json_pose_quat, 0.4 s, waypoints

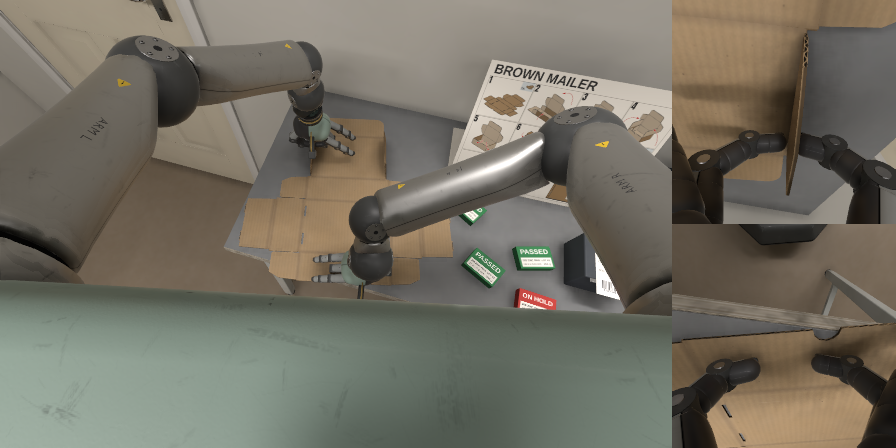R 326 -40 5, 17 2 -98, -1 100 2, 41, tips 0 -29 129, 23 103 129, 0 30 131, -23 103 129. L 672 91 33, 18 -1 -98, -1 100 -1, 6, tips 0 18 129, 23 -101 131, 0 -5 130, -23 -102 129. Base. Head 3 66. Camera 115 3 747, 41 2 -91, 5 -100 0
{"right": {"position": [0.326, -0.040, 0.005], "rotation": [0.087, -0.003, 0.996, 0.012], "gripper": 0.041, "thumb": [0.000, -0.029, 0.129], "index": [0.023, 0.103, 0.129], "middle": [0.000, 0.030, 0.131], "ring": [-0.023, 0.103, 0.129]}, "left": {"position": [0.672, 0.091, 0.033], "rotation": [0.089, -0.005, 0.996, -0.006], "gripper": 0.006, "thumb": [0.000, 0.018, 0.129], "index": [0.023, -0.101, 0.131], "middle": [0.000, -0.005, 0.130], "ring": [-0.023, -0.102, 0.129]}, "base": [0.000, 0.000, 0.000], "head": [0.054, 1.144]}

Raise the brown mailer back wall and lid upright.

{"right": {"position": [0.327, -0.041, -0.005], "rotation": [0.087, -0.003, 0.996, 0.014], "gripper": 0.044, "thumb": [0.000, -0.032, 0.132], "middle": [0.000, 0.029, 0.132], "ring": [-0.023, 0.102, 0.129]}, "left": {"position": [0.669, 0.092, 0.045], "rotation": [0.091, -0.005, 0.996, -0.006], "gripper": 0.000, "thumb": [0.000, 0.013, 0.128], "index": [0.023, -0.099, 0.132], "middle": [0.000, 0.000, 0.128], "ring": [-0.023, -0.098, 0.133]}, "head": [0.052, 1.141]}
